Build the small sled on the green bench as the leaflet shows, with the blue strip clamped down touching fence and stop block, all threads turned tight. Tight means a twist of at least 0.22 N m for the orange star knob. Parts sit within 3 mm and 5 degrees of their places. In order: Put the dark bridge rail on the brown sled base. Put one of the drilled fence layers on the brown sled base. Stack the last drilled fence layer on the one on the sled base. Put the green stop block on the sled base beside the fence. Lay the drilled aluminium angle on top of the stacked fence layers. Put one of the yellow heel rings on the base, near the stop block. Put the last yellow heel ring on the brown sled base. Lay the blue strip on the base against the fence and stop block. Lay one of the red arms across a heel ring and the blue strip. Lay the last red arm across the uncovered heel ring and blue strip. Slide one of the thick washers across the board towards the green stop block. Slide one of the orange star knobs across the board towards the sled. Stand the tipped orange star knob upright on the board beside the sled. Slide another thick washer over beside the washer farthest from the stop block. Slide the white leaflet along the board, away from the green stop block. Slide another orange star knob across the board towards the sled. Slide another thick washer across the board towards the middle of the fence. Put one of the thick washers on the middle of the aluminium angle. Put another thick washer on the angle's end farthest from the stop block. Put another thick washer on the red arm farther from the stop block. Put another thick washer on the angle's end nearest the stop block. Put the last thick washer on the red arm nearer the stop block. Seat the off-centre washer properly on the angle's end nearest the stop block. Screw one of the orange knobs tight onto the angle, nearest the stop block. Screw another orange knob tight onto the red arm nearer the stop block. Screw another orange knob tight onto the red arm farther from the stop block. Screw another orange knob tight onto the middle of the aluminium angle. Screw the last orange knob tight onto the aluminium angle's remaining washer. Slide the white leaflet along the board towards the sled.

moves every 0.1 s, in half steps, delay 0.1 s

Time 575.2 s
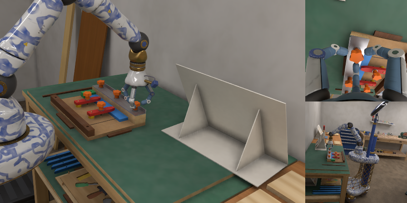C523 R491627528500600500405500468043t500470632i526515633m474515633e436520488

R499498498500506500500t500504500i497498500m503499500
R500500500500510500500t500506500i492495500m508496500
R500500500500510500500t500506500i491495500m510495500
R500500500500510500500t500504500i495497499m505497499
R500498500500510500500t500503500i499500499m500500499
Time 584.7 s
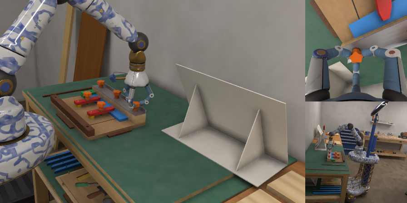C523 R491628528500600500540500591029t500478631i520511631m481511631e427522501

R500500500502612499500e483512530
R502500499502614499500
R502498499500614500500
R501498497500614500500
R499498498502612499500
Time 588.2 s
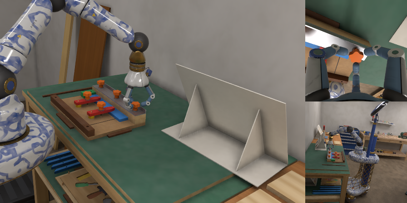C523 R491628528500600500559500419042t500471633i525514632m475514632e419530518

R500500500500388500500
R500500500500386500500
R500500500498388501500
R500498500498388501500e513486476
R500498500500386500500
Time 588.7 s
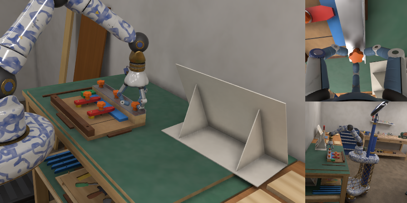C523 R491628528500600500599500511042t500471633i525514632m475514632e423525510

R500500500500386500500
R500500500500388500500
R502498499500388500500
R500498500498388501500e511494479
R500498500498386501500
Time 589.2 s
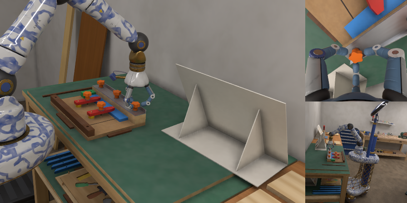C523 R491628528500600500539500592042t500471633i525514632m475514632e427522502

R500500500500388500500
R500500500500388500500
R500500500500386500500
R500500500500386500500
R500500500499388498500e510498481
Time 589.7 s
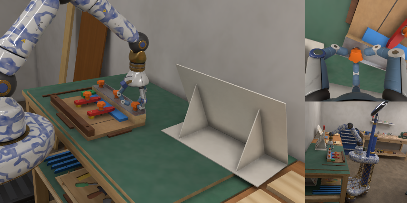C523 R491628528500600500439499579042t500471633i525514632m475514632e431521496

R500500500497388499500
R498500501498388501500
R500500500500388500500
R500498500500394500500
R500498500500434500500
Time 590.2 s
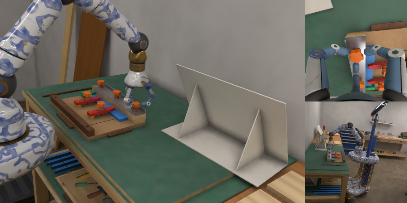C523 R491628528500600500400500498042t500471633i525514632m475514632e434520490

R500500500500476500500
hold
hold
R499500498500506500500t500504500i498499500m502499500
R499500498500508500500t500506500i493496500m507496500
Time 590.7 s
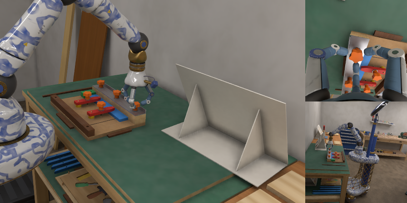C523 R491628528500600500405500468042t500471633i525514632m475514632e436520488

R500500500500510500500i491495500m509495500
R501498502500510500500t500504500i496498500m504498500
R500498500500512500500t500503500i500501500m500500499
R502500499500516500500i500501499m499500499
R500500500500536500500t500500499i495497498m505497498
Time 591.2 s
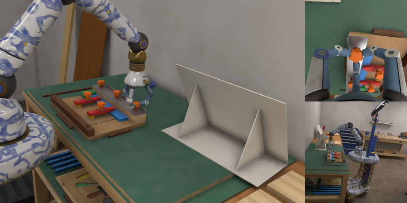C523 R491628528500600500402500478031t500477633i521512633m480512633e435520488

R500500500500560500500t500503497i490494495m510494495e490500519
R499500498500586500500t500506495i486492492m514491492
R501500497500604500500t500508495m513492492
R501500497502612499500
R501498497502614499500
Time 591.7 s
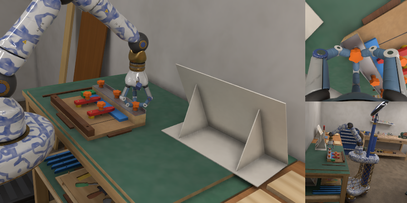C523 R491628528500600500412500548028t500477632i519510632m481511632e433521493

R499498498501614502500
R499498498501614502500e484504527
R499498498502614499500
R499498498502614499500
R499500498500614500500
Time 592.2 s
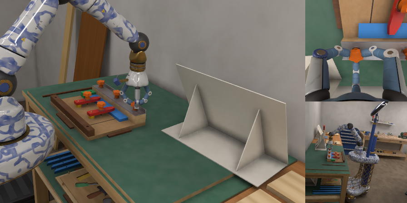C523 R491628528500600500498500600028t500477632i519510632m481511632e429521499

R497500499500614500500
R497498499500614500500e481508528
R497498499502614499500
R497500499502614499500
R497500499500612500500
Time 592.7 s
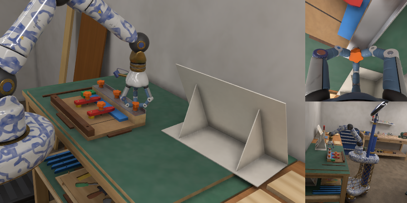C523 R491628528500600500587500550028t500477632i519511632m481511632e425524506

R498498501500614500500e480516533
R498498501500614500500
R498498501500614500500
R498498501500614500500
R498498501499614498500
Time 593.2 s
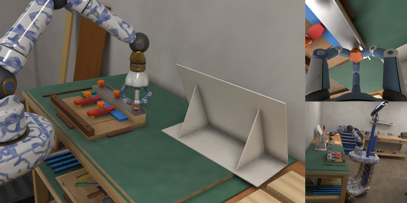C523 R491628528499600500591501459028t500477632i519510632m482511632e421528513

R501498502499614498500e481522535
R501500502500614500500
R501500502500610500500i485496492m509489493
R500500500500586500500
R499500498500556500500i483501492m507486493
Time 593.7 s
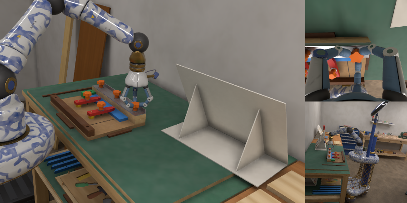C523 R491628528500600501503501400028t500478631i521504632m485515632e417533521

R497498499500542500500i483504492m507484492
R497498499500538500500
R498500501500486500500i483508493m506482492
Ri482509493m505480492
hold
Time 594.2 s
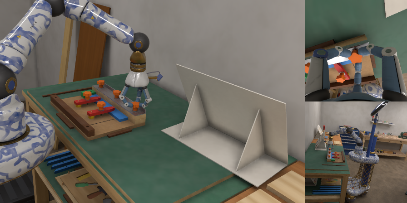C523 R492628528500600501482501402027t500478631i520502632m484516632e417535523

hold
hold
R496500499500504500500t500508495i481507491m511479488
R496500499500510500500t500511493i477505487m515477483
R496500499500518500500t500512492i476505486m516476482
R496500501500526500500
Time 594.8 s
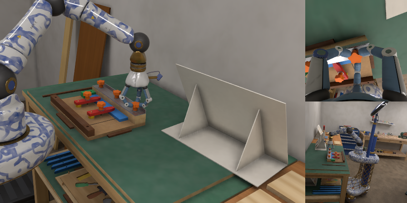C523 R492628528500600501486501401027t500478631i519504632m482515633e417535523

R496500501500530500500i476506486m514475483
R496500501500530500500t500512493
R494500502500526500500i476507487
R494500502500522500500
Rm513473482
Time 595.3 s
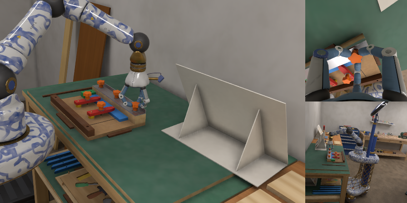C523 R492628528500600500463501407027t500478631i519504632m482515633e416536524

hold
hold
R498500501500500500500
hold
hold
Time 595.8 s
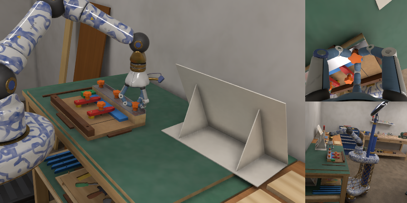C523 R492628528500600500459501409027t500479631i519504632m482515633e416536524

hold
R500500500500500500500
hold
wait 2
R500500500500500500500
hold
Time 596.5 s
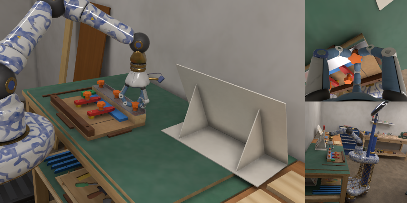C523 R492628528500600501460501408027t500479631i518504632m481515633e416536524

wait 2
Rt500509495i481506490m514478486
Rt500504498i494500497m506491496
Rt500499500i501500500m500500501
Ri501501500m499500500
Rt500498500i502502500m498501500
